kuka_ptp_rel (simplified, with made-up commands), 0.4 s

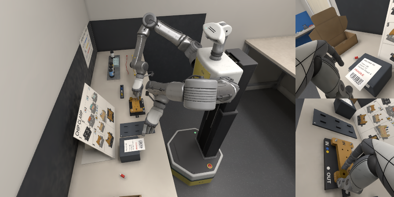R joints 112 59 -138 115 -59 2 162, 521 -121 55, 0 0 -100, 52 85 0, 11, tips 16 32 134, 17 69 136, 7 49 68, -11 47 60. L joints 118 64 -116 129 -112 89 -24, 524 279 162, 31 2 -95, -40 -90 -15, 34, tips 14 -16 125, 16 -86 127, 7 -47 80, -11 -43 71. Torso joints 727. Base. Camera 571 818 891, -9 -73 -67, -99 14 -2

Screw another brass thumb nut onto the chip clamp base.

R: PTP_REL {A1 -21.05, A2 5.18, A3 27.51, A4 -8.02, A5 10.36, A6 27.20, A7 -39.17}
R: GRIP(16.3)
R: SET_thumb({thumb_x -0.4, thumb_y -5.4, thumb_z 0.1})
R: SET_index({index_x -0.1, index_y 4.6, index_z 0.2})
L: PTP_REL {A1 -0.01, A2 0.09, A3 -0.03, A4 -0.03, A5 -0.04, A6 -0.07, A7 -0.09}
L: GRIP(34.1)
